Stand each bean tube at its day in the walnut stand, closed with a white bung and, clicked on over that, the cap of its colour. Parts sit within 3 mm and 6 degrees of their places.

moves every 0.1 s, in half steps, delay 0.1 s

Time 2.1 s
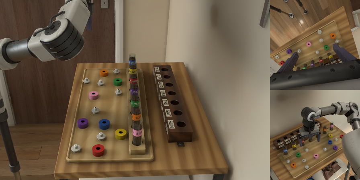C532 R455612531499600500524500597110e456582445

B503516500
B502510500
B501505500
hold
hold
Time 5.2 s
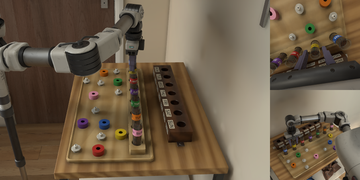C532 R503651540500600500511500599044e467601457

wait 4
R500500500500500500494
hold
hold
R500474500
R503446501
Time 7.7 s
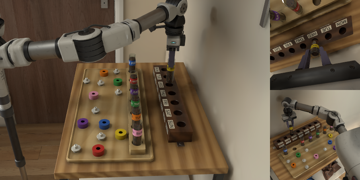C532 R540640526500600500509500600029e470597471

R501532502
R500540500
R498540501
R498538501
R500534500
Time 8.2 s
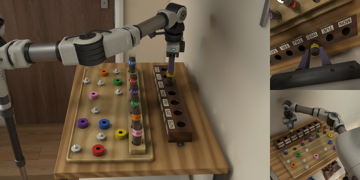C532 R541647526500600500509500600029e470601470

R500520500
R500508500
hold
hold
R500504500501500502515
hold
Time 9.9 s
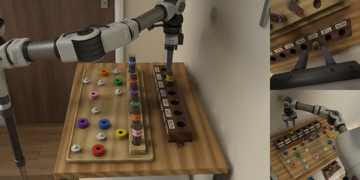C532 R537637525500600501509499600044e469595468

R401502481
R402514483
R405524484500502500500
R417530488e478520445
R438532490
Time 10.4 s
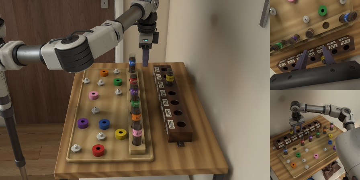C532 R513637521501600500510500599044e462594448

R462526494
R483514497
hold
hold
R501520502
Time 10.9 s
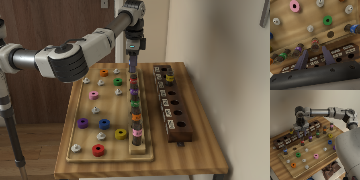C532 R504642520500600500511500599044e459598442

R500540500
R500550500
R500544500500500500481
R500528500
R500512500
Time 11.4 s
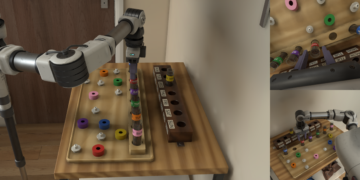C532 R504651520500600500511500599044e460602441

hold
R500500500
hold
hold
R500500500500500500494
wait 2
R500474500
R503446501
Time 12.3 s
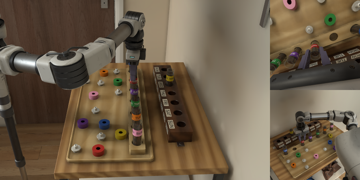C532 R504652520500600500511500599029e460603441

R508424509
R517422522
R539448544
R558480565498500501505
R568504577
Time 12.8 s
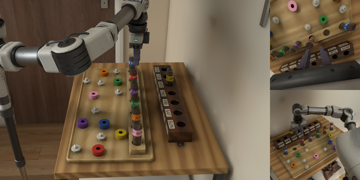C532 R508636524500600501511499599030e462595448

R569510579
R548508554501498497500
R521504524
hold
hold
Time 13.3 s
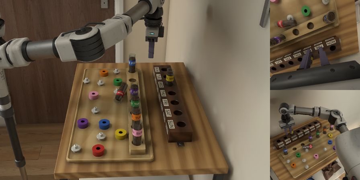C532 R521637540499600500510500600025e469595468

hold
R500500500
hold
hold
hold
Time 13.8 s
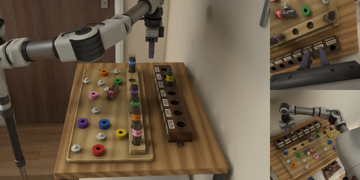C532 R521637539500600500510500600025e469595468

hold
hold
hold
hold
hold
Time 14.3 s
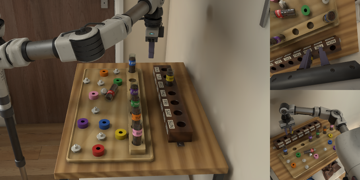C532 R521637539500600500510500600025e469595468

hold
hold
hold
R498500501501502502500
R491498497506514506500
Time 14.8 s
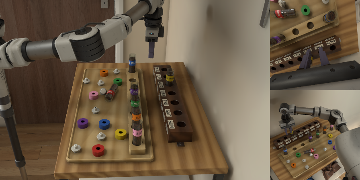C532 R521637539500600500510500600025e469595468

R481498493511526509504
R470496487514534510500
R463496484515534512506
R457498478515534512500
R455500475517534511505
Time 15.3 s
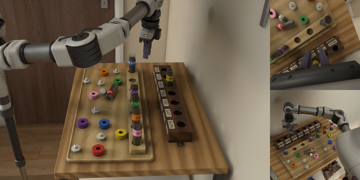C532 R515636537494599510532492594029e467597460

R454502470517534511500
R454502470515534512503
R457504471515534512500
R457504471515534512500
R458506470515532512500
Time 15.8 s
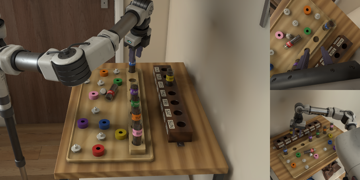C532 R504637530490596527560484578037e460602442

R458510470515532512505
R460512469515534512500
R460512469515534512500
R463516469515532512500
R464520471517532511500
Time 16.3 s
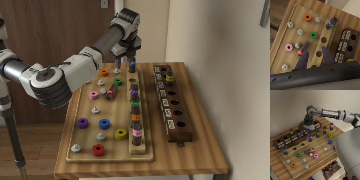C532 R493639522492590542583482553042e448609425

R466522470515534512500
R468524471515534512503
R471530474515534512500
R473536477515534512500
R477540479515532512500
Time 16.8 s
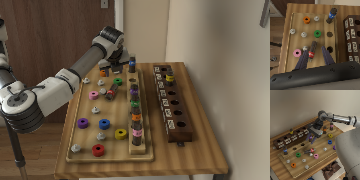C532 R484645514499583556596486523042e432620411

R483542482515532512500
R489540488515534512500
R494538494515534512500
R499530498514534510500
R503520501514530510500
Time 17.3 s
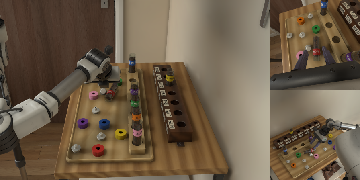C532 R480656511510574566599495491045e417631405

R503508501509520506500
R500502500
hold
hold
R502518499500498500497
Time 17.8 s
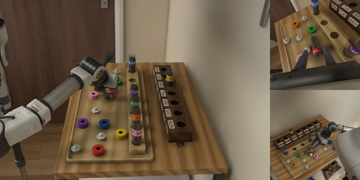C532 R480659511517571569597501476045e412635404

R503532498500496500500
R503536498
R502532499
R500532500
R500530500
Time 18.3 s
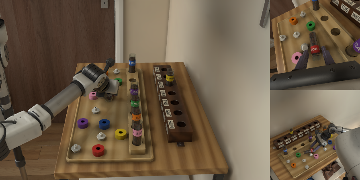C532 R481666510515571569597501477042e411638404

R500518500
R500506500
hold
R500500500500500500475
hold
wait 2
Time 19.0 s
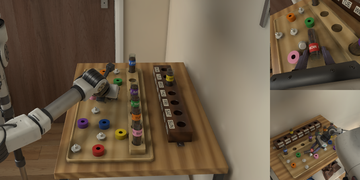C532 R481670510516571569597501477042e410640405

hold
hold
hold
hold
R500488500
R501474502497498499500
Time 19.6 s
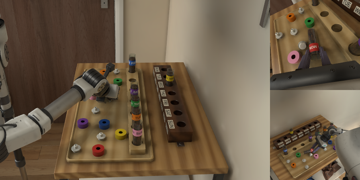C532 R481670510516571569597501477029e410640405

R506462506487492494500
R512454511478486488500
R521452517472482487500
R525454524472480487500
R530458528472480487500
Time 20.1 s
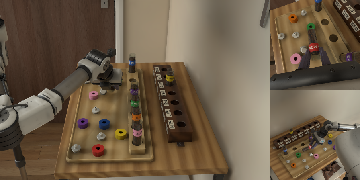C532 R484659513514580558599491489029e421627406

R534462530471480486500
R537466533471482486500
R538468535471482486500
R540470536471480486500
R540472536471480486500
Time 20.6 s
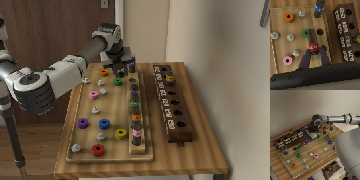C532 R493649522516591538597479511029e441608418

R542476537472482487500
R544478538471482488500
R544478538470480487500
R544480538471480486500
R545482539471480486500
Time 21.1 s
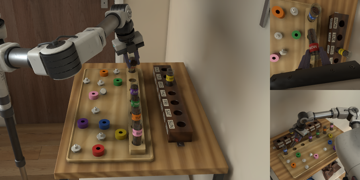C532 R505643532522596516590474534029e455593437

R547484538471482486500
R548484540471482486500
R546484541471480486500
R546486541471480486500
R548490540471480486500
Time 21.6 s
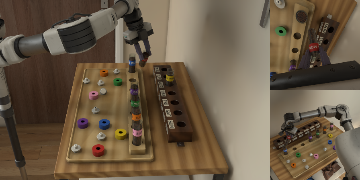C532 R516639541531595497580475554029e463584459

R549492542471480486500
R549494542471480486500
R551496541471480486500
R550500539471480486500
R548508536472480487500
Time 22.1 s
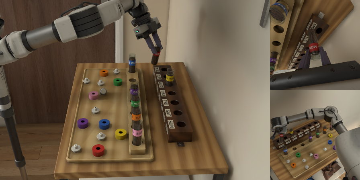C532 R530637553546586477565485575029e467582481

R543514529472480487500
R534516518471480486500
R521514510474482486500
R511508505484488491500
R503502501493496497500
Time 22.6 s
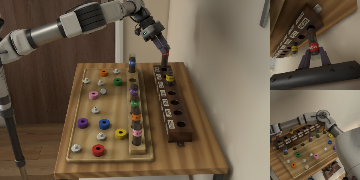C532 R539640558560573467550499587029e467584496

hold
R500500500
hold
R500504500
R499516498
R500530500
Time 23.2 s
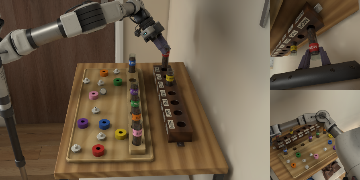C532 R539641558560572466550500587029e467584497

R500538500
R498538501
R498540501
R498534501
R498522501
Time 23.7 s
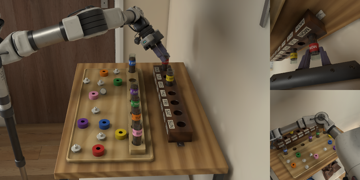C532 R540651558561572466550500587029e469588497

hold
hold
R500502500501500502515
hold
hold
hold
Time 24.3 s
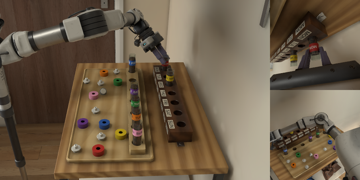C532 R539652558561572466550499587035e469590498

R500496500
R497482502
R491468504501498502500
R480452506504492514500
R471442507508486526500
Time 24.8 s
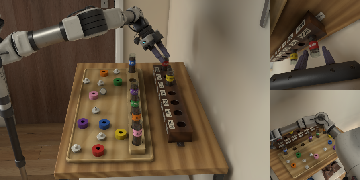C532 R539649559560572467549499587044e468588497

R459440508509484532500
R448448508509482535500
R436460504509482535500
R426474501510484534500
R420490498510484534500
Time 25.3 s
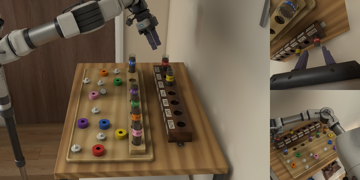C532 R527635561542589481535504594044e467581489

R418506496512484536500
R423524496510482537500
R430534496509482535500
R446536498509484535500
R466530499509484532500
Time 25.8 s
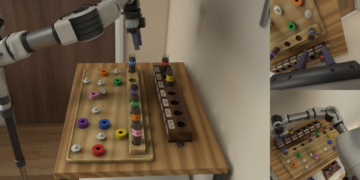C532 R506638560515599495519502598044e467584478

R484518501507490522500
hold
hold
hold
R501522497
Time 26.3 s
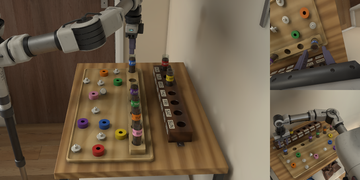C532 R502642560499600500511500599044e469589476

R501542497
R500550500
R498542501500500500481
R500526500
R502512499
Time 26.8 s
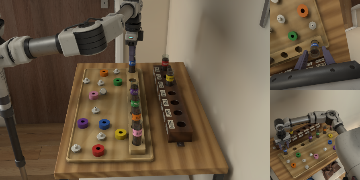C532 R502650560500600500511500599044e470594476

hold
hold
hold
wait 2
R498500501500500500494
hold
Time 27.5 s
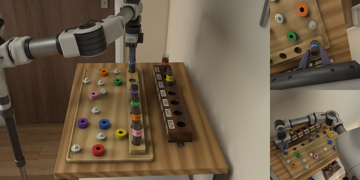C532 R502652560500600500511500599029e470594475

hold
hold
R500472500
R503440498
R512416492
R526412481
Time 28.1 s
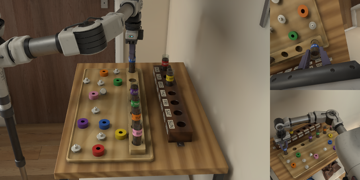C532 R502648560500600500511500599029e469592476

R545440456
R561474429
R565500414
R563510410500498500500
R559514408
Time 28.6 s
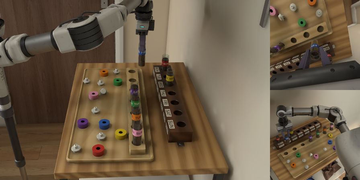C532 R514634546499600501511500599029e467587470

R558514406
R557514405
R555512406
R552510405
R551510404499498498500
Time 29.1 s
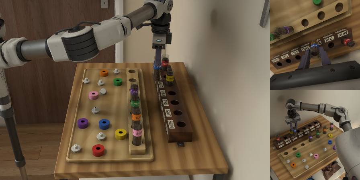C532 R529637522499600501510499599029e465591458

R550510402
R548508406
R541504420
R531502441
R515502468
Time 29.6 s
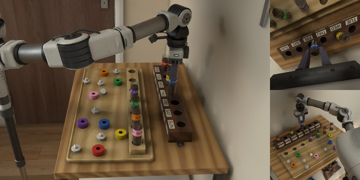C532 R541640497500600501509499600029e463594452

hold
R500500500
hold
R500502500
R500516500
R500532500
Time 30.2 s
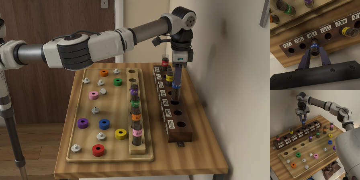C532 R543640493500600500509500600029e463594452

R500540500
R500538500
R500536500
R500534500
R500520500
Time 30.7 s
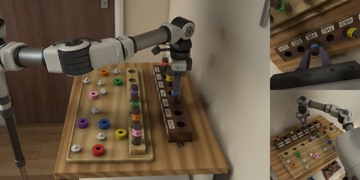C532 R543648493500600500509500600029e464598450

R500506500
hold
hold
R500502500500500500515
hold
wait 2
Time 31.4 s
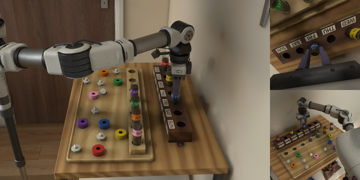C532 R543652493500600500510500600030e464600450

hold
hold
R500486500
R500460500
R492430498
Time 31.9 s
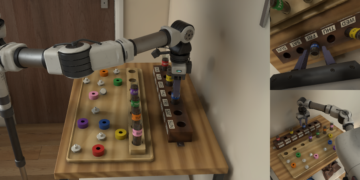C532 R543650493500600500510500600044e464599450

R479412494
R456418484
R429440473
R409470464
R401494463501502502500
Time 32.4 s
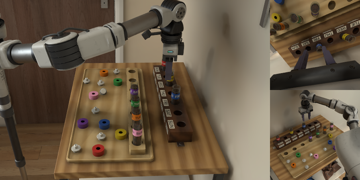C532 R532632489501600500509500600044e458589443

R401516463
R403532466499502503500
R418544470
R443548480
R470540491
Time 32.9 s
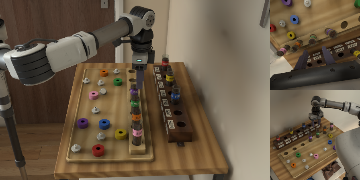C532 R510636481500600500511500599044e442589423

R488522496
R497506499
hold
hold
R500520500
R500540500
